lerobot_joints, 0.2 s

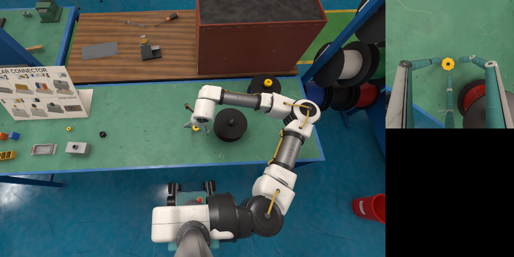R joints 92 38 -91 116 -103 82 -28, 474 -43 56, 21 8 -97, 28 -96 -2, 56, tips 0 -34 199, 30 17 200, -30 17 200. Torso joints 304. Base. Camera 96 -9 983, 36 -1 -93, -5 -100 0
{"j1.pos": 92.5, "j2.pos": 38.4, "j3.pos": -90.9, "j4.pos": 115.7, "j5.pos": -103.3, "j6.pos": 82.0, "j7.pos": -27.8, "grip.pos": 32, "thumb_x.pos": 0.0, "thumb_y.pos": -34.2, "thumb_z.pos": 199.5, "index_x.pos": 30.0, "index_y.pos": 16.9, "index_z.pos": 199.7, "middle_x.pos": -29.6, "middle_y.pos": 17.0, "middle_z.pos": 199.8, "t1.pos": 304.3, "forward.pos": 0.0, "left.pos": 0.0, "turn_left.pos": 0.0}

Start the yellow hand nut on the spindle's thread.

{"j1.pos": 92.1, "j2.pos": 36.2, "j3.pos": -91.7, "j4.pos": 110.5, "j5.pos": -99.0, "j6.pos": 83.4, "j7.pos": -37.2, "grip.pos": 32, "thumb_x.pos": 0.0, "thumb_y.pos": -34.0, "thumb_z.pos": 199.0, "index_x.pos": 29.9, "index_y.pos": 16.9, "index_z.pos": 199.7, "middle_x.pos": -29.5, "middle_y.pos": 17.0, "middle_z.pos": 199.9, "t1.pos": 304.3, "forward.pos": 0.0, "left.pos": 0.1, "turn_left.pos": 0.0}
